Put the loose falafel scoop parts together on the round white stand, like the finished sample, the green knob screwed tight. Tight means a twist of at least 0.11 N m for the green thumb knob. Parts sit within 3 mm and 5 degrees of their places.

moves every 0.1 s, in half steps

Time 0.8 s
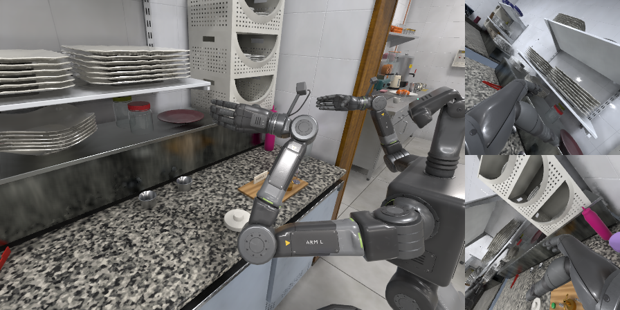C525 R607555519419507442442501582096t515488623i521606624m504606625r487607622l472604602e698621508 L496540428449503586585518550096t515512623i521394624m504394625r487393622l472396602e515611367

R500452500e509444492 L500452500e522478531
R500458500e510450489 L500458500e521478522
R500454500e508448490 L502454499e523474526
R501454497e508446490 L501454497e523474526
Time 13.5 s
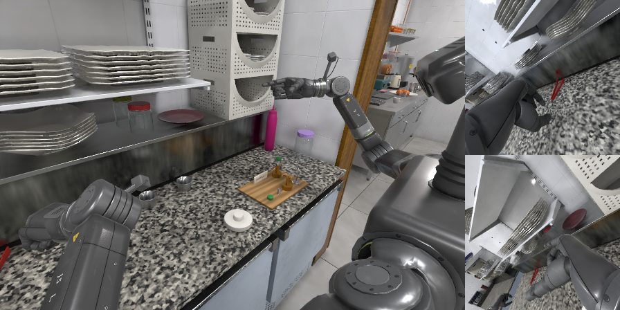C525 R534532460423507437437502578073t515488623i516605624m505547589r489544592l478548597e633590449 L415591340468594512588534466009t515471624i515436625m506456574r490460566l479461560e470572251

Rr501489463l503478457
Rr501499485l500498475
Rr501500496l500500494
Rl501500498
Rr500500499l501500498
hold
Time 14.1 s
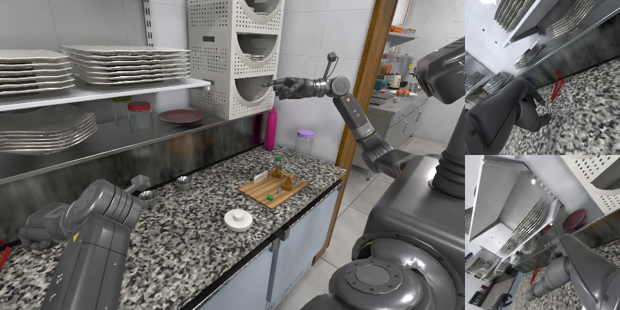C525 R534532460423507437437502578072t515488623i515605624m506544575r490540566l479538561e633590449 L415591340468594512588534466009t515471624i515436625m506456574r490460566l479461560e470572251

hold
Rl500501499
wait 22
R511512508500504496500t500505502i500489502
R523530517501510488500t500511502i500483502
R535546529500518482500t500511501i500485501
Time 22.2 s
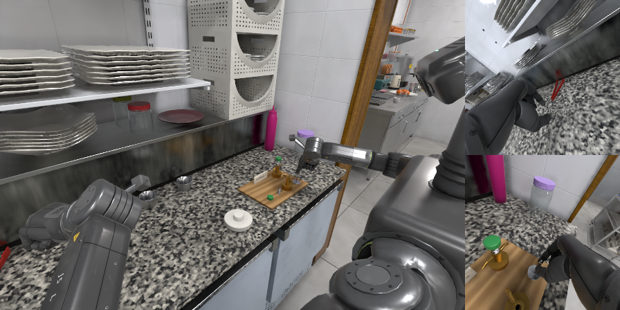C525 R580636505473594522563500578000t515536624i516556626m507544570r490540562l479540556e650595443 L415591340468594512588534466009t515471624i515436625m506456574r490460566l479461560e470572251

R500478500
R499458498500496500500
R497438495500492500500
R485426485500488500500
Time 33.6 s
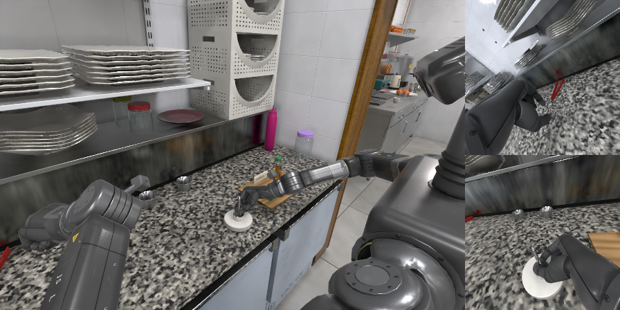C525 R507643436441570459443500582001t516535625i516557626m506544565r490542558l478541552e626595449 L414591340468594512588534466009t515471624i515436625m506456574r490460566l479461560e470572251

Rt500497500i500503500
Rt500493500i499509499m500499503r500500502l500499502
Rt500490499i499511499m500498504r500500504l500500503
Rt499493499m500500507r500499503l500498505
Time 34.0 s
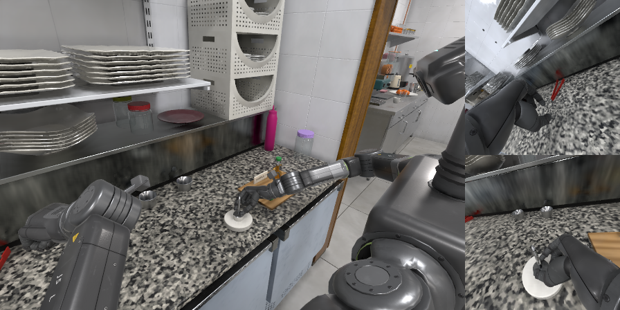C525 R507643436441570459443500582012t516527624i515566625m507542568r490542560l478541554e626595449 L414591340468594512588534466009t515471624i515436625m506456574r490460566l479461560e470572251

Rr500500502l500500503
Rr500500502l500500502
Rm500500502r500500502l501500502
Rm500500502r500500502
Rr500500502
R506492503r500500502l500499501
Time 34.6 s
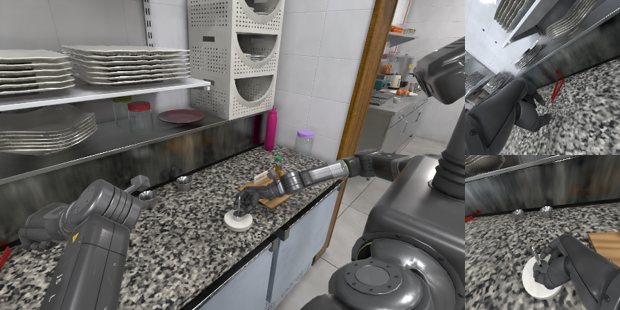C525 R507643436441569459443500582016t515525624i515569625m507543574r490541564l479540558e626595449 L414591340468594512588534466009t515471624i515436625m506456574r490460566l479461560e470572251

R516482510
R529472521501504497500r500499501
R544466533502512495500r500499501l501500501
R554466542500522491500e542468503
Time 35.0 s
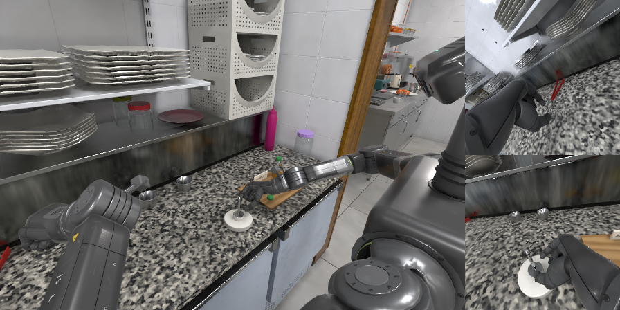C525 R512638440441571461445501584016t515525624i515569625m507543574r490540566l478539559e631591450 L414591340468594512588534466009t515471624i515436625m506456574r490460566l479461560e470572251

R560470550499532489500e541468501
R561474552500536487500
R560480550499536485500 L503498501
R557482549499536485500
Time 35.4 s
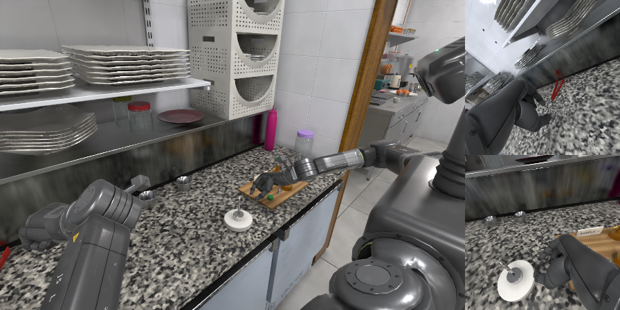C525 R524634450440576474466505594016t515525624i515569625m507543574r490540566l479539560e638585449 L415591340468594512588534466009t515471624i515436625m506456574r490460566l479461560e470572251

R553484549499536485500
R552484547501538484500
R551484546501536484500
R551484546501536484500
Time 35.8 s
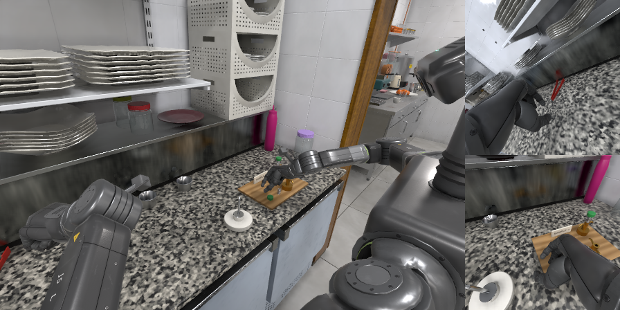C525 R534631460444582489492507599016t515525624i515569625m507543574r490540566l479539560e642582449 L415591340468594512588534466009t515471624i515436625m506456574r490460566l479461560e470572251

R551486546499536485500
R551486546499536485500
R550486548501538484500
R550486548502538486500
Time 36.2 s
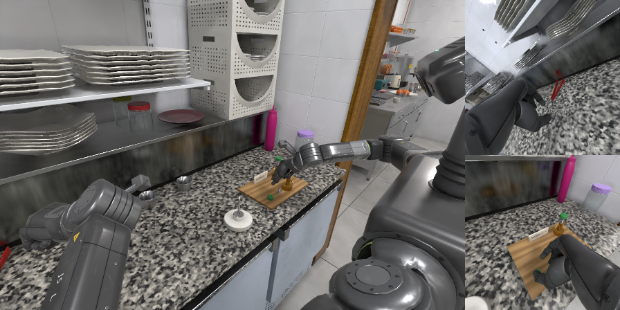C525 R545628470452587502518507598016t515525624i515569625m507543574r490540566l479539560e642580450 L415591340468594512588534466009t515471624i515436625m506456574r490460566l479461560e470572251

R552490547500536487500
R554492551499536485500
R557494553501536484500e493486504
R556500552501536484500
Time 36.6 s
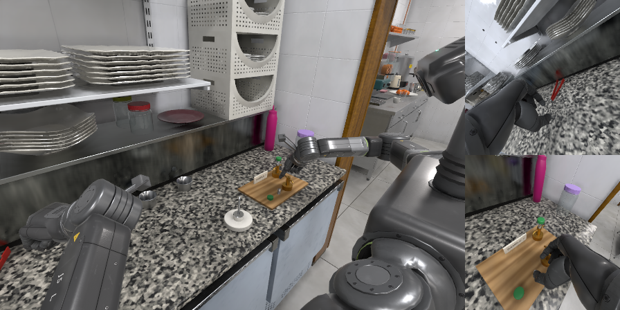C525 R556627481462592513543504590016t515525624i515569625m507543574r490540566l479539560e642578450 L415591340468594512588534466009t515471624i515436625m506456574r490460566l479461560e470572251

R556506552500532487500
R546516541499524489500
R534522530501514493500
R519520515501506497500
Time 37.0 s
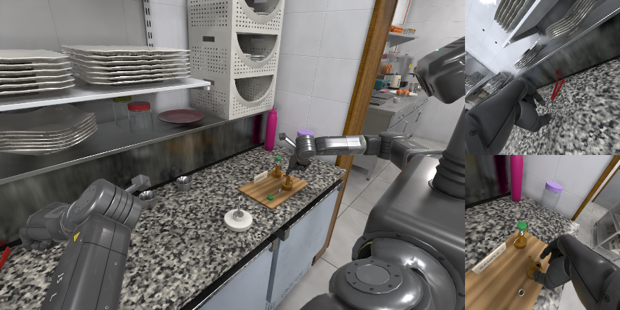C525 R565630490472594519558501582016t515525624i515569625m507543574r490540566l479539560e642578450 L415591340468594512588534466009t515471624i515436625m506456574r490460566l479461560e470572251

R508510507
hold
hold
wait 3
R499498498
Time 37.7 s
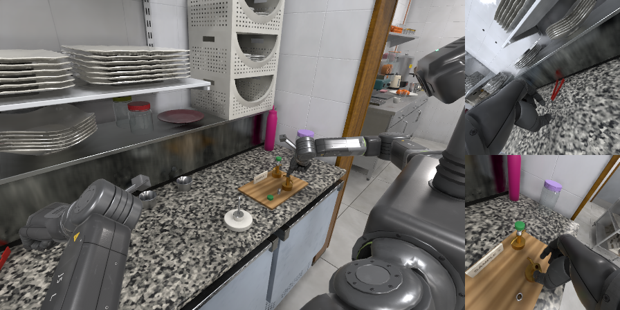C525 R566631491473594519558501581016t515525624i515569625m507543574r490540566l479539560e642578450 L415591340468594512588534466009t515471624i515436625m506456574r490460566l479461560e470572251

hold
hold
hold
R498516501
R497532504
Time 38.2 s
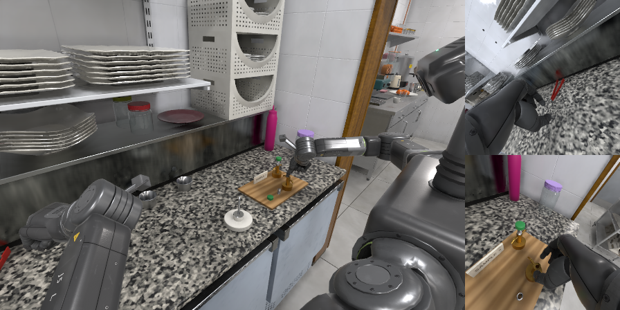C525 R566632490472594519558501581016t515525624i515569625m507543574r490540566l479539560e642579450 L415591340468594512588534466009t515471624i515436625m506456574r490460566l479461560e470572251

R499538503
R501530502
R502518499
hold
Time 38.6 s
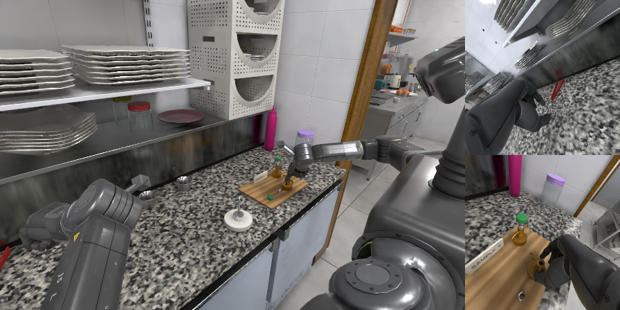C525 R565638491472594519558501581016t515525624i515569625m507543574r490540566l479539560e641581450 L415591340468594512588534466009t515471624i515436625m506456574r490460566l479461560e470572251

hold
hold
Rt500504500i500495500
hold
Ri500495500
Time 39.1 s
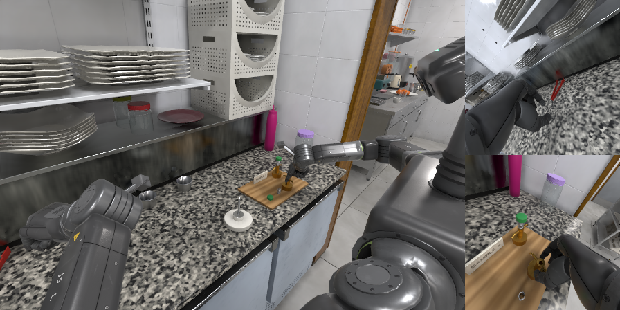C525 R565639491472594519558501581012t515528624i515566625m507543574r490540566l479539560e641581450 L415591340468594512588534466009t515471624i515436625m506456574r490460566l479461560e470572251

Rt500503500i500495500
Rt500503500i500495500
Ri500499500
Rt500503501
Rt500501500i501496499
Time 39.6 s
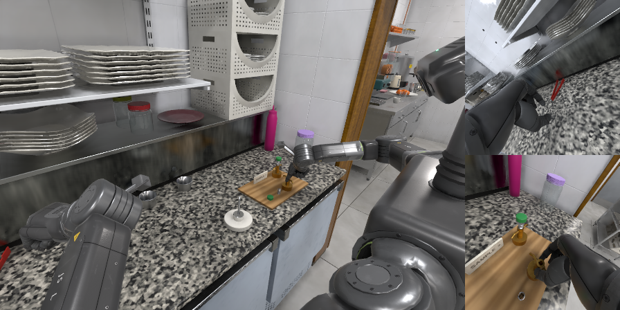C525 R565639491472594519558501581007t515531625i515563626m507544574r490540566l479539560e641581450 L415591340468594512588534466009t515471624i515436625m506456574r490460566l479461560e470572251

Rt500505499i501491498m500500498r500500499l500500498
Rt501507497i502489497m500500497r500500497l500500497
R502492499i501491497m500500497l501500497
R500478500t501509498i501491498m500500497r500500497l501501497
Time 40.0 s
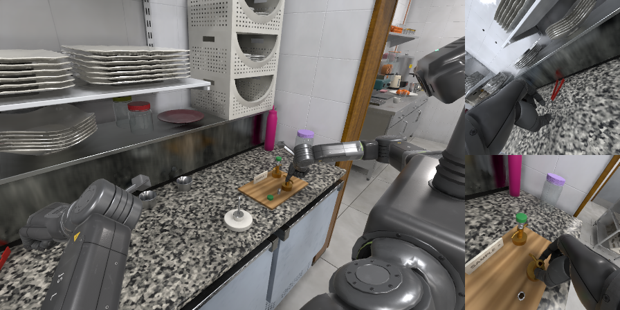C525 R565638491473594519558501581006t515531624i516560625m507544571r490540563l479539557e641581450 L415591340468594512588534466009t515471624i515436625m506456574r490460566l479461560e470572251

R495460496502496499500m500500497r500500497
R489446488502490499500m500500497l500500498
R471440470500486500500m500500497r500500497l500500498
R450446452500482500500
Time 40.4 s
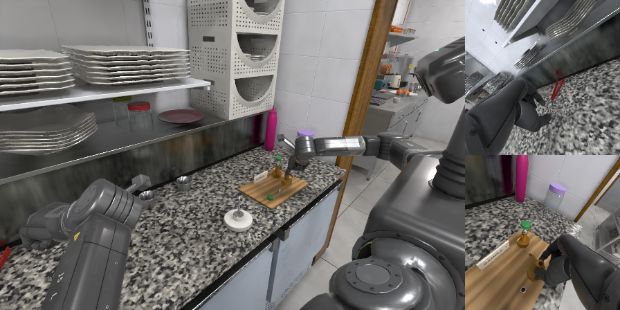C525 R561628487472594518553500585006t515531625i515560626m507544567r490540560l479540554e641578450 L415591340468594512588534466009t515471624i515436625m506456574r490460566l479461560e470572251

R430456435500476500500t501509497m500500497r500501497l500501498
R421462426500474500500
R419462423500474500500m500500497r500501498l500501498
R421462422500472500500
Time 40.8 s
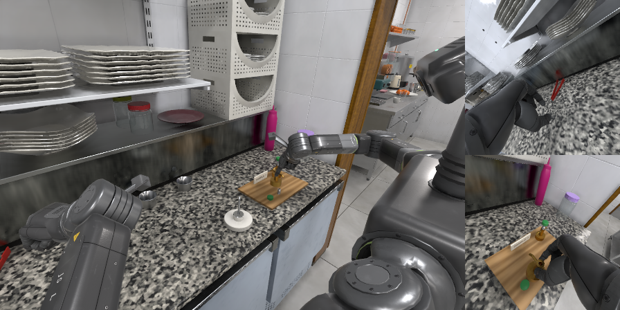C525 R546621472469594513537500593006t515531624i515560626m507544564r490541557l478541552e631578452 L415591340468594512588534466009t515471624i515436625m506456574r490460566l479461560e470572251

R420462425500470500500
R419464423500470500500m500501499r500501499l500501499
R419464423498472501500
R421466422498472501500e426482500
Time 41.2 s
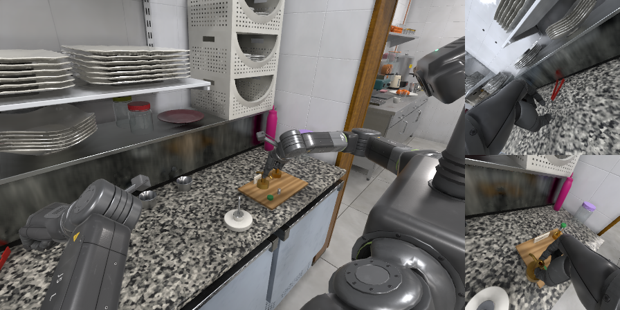C525 R529614456467594506518500598006t515531624i515560626m507545563r490542556l478542551e617577453 L415591340468594512588534466009t515471624i515436625m506456574r490460566l479461560e470572251

R422468424500472500500r499501499e424480497
R423472425500474500500e417488489
R427478430500478500500e423494486
R436486439498480501500
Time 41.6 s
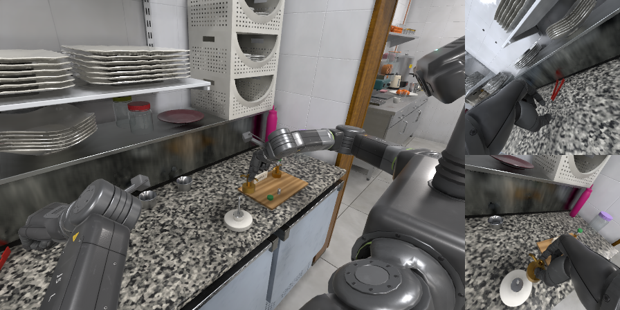C525 R514609442467595501501500600006t515531624i515560626m507545563r490543556l478542551e601574452 L414591340468594512588534466009t515471624i515436625m506456574r490460566l479461560e470572251

R452494451501486502500
R465500464501490502500
R479502477
R492500489498498501500
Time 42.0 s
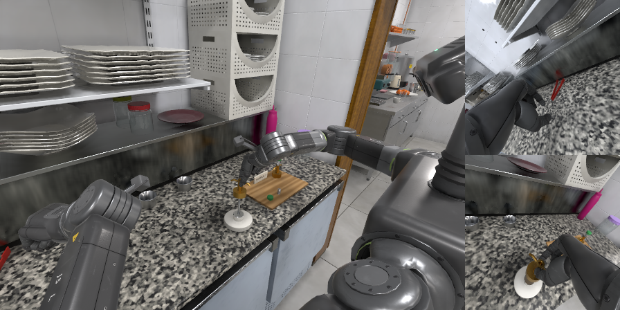C525 R506610435467594499495499600006t515531624i515560626m507545563r490543556l478542551e592574449 L414591340468594512588534466009t515471624i515436625m506456574r490460566l479461560e470572251

hold
R503498501
hold
hold
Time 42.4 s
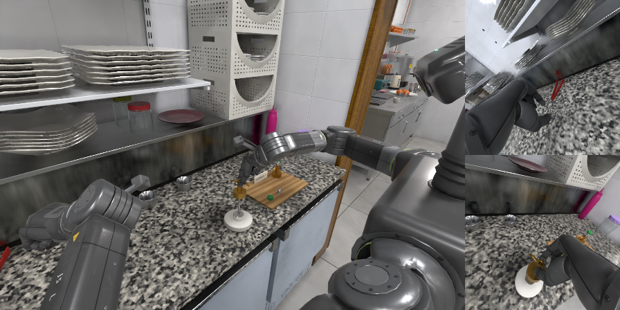C525 R506610435467594498494500600006t515531624i515560626m507545563r490543556l478542551e592574449 L415591340468594512588534466009t515471624i515436625m506456574r490460566l479461560e470572251

R505506502503500501500
R507514505505500502500
R507524505508500503500
R506528503506500503500
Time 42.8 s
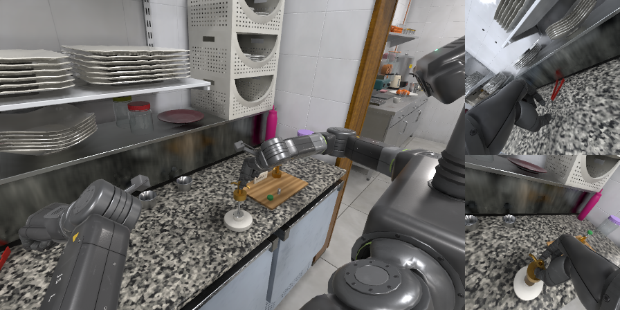C525 R507614436466594502494496600006t515531624i515560626m507545563r490543556l478542551e593576449 L414591340468594512588534466009t515471624i515436625m506456574r490460566l479461560e470572251

R504528500
R502524499
R502524499
R503530501
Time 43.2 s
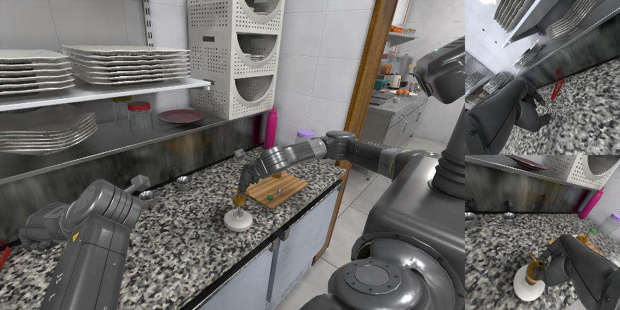C525 R507619436465594502494495600006t515531624i515560626m507545563r490543556l478542551e593578449 L414591340468594512588534466009t515471624i515436625m506456574r490460566l479461560e470572251

R504540500
R504548500t501508498i502490497
R503550501
R503546501
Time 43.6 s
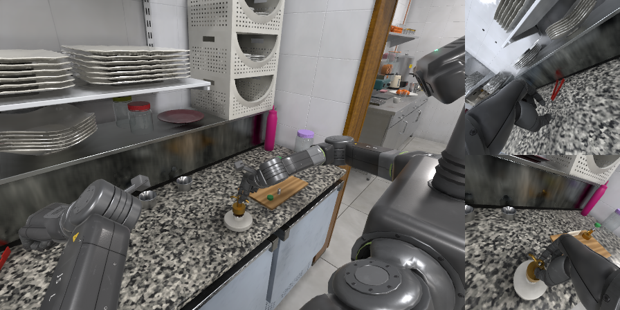C525 R507629436465594502494496600006t515531624i516560626m507545563r490543556l478542551e594583448 L414591340468594512588534466009t515471624i515436625m506456574r490460566l479461560e470572251

R502538499
R502532499
R502522499501500502500
R504516500
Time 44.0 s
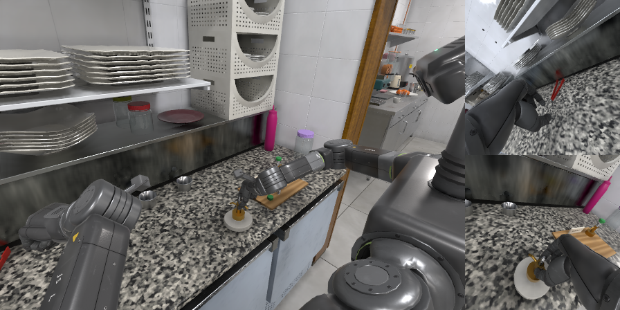C525 R507636436465594503495495600006t515531624i516560626m507545563r490543556l478542551e594586447 L414591340468594512588534466009t515471624i515436625m506456574r490460566l479461560e470572251

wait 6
R504498500
hold
hold
R503498501
hold
Rt501504499i501495498
Rt500501500i500501500
Rt500499500
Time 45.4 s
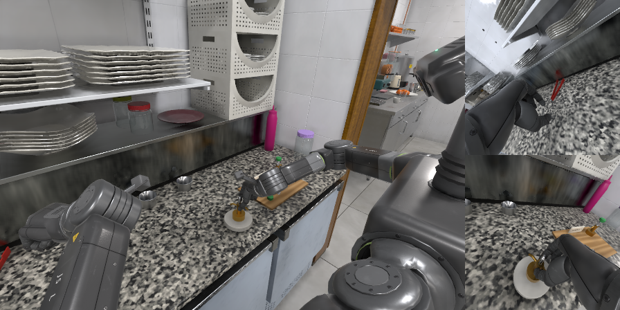C525 R507636436465594503495495600009t516529624i516561626m507545563r490543556l478542551e594587447 L414591340468594512588534466009t515471624i515436625m506456574r490460566l479461560e470572251

Rt500498500i500502500
Rt500498500i500502500
Rt500497500i500503500
Rt500495500i499507500m500498503r500500503l500498503
Rt500497500i499505500m500498505r500499503l500499503
Rt500499500m500498507r500498507l501498506
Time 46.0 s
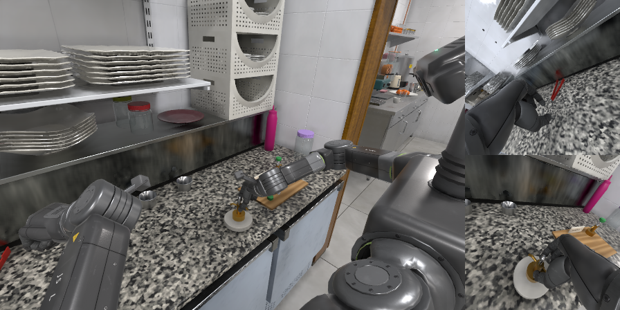C525 R507637436465594503495495600015t515525624i516568626m507543566r490542558l478541553e594587447 L414591340468594512588534466009t515471624i515436625m506456574r490460566l479461560e470572251

Rt500501500m499500506r500499504l501500504
Ri500500499m499501505l500500503
R503496501m500501504r500500502l500500502
R503488501
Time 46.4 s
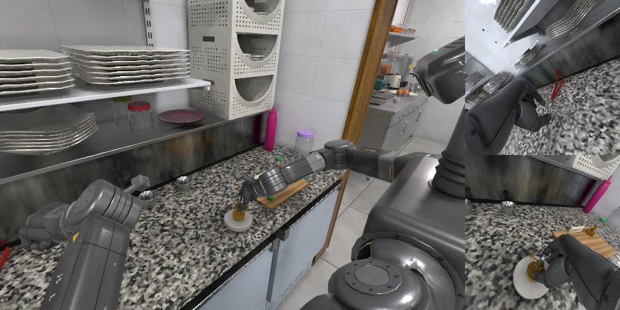C525 R507636436465594503495495600015t515526624i515568625m506543573r490541563l478540557e594587447 L414591340468594512588534466009t515471624i515436625m506456574r490460566l479461560e470572251

R503472501r500500502
R502452499r500500502l501500501
R504432498
R515428512500504500500l501499501
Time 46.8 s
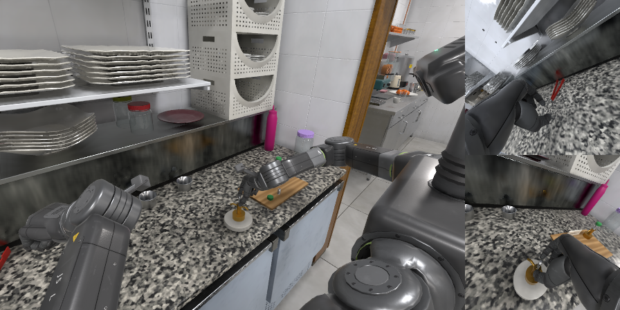C525 R507628436465594503494495600015t515526624i515568625m507543574r490541565l479540559e594583448 L414591340468594512588534466009t515471624i515436625m506456574r490460566l479461560e470572251

R541442535499510498500
R565470559497518499500r500500501
R580500571497522499500
R587522576497524499500
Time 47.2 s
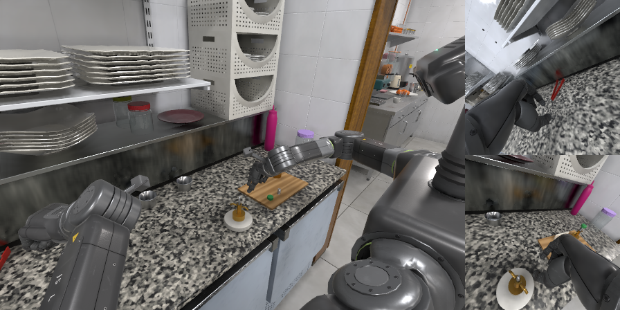C525 R518621446466594505505496600015t515526624i515568625m507543574r490541566l479539560e604579452 L414591340468594512588534466009t515471624i515436625m506456574r490460566l479461560e470572251

R587532576497526499500
R585534575497526499500
R585536575497526499500
R585536575497526499500
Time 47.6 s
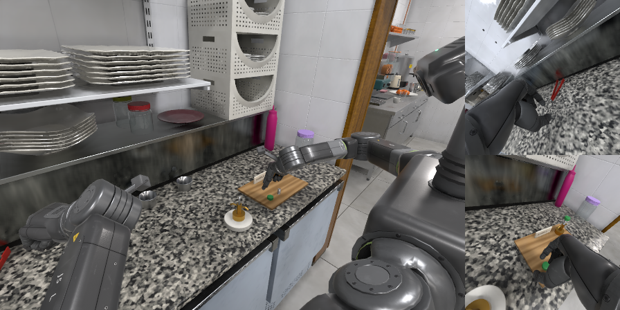C525 R534628461468594509522498597015t515526624i515568625m507543574r490541566l479539560e620580453 L415591340468594512588534466009t515471624i515436625m506456574r490460566l479461560e470572251

R584536574497526499500
R576534568497522499500
R566532558497518499500
R550530544500512500500
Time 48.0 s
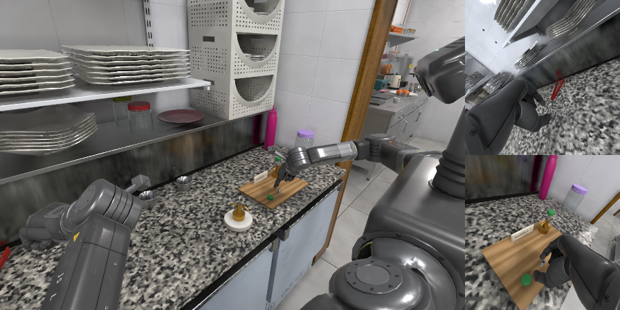C525 R550636475470595512537500593015t515526624i515568625m507543574r490541566l479539560e633581452 L415591340468594512588534466009t515471624i515436625m506456574r490460566l479461560e470572251

R534528530500506500500
R521520518
R511510508
hold
